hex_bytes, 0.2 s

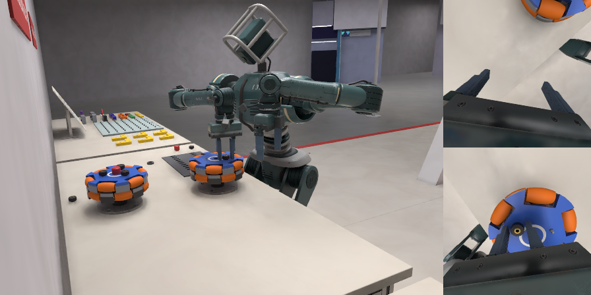R 1 359 1240, 0 100 0, -97 0 -26, 34. L 137 306 1099, 0 100 0, 56 0 83, 110. Base. Camera 480, -1 26 97, 100 4 0

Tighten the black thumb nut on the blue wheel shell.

7FC8027FF7FF7FE7F0FEE800800800800800800000800800800
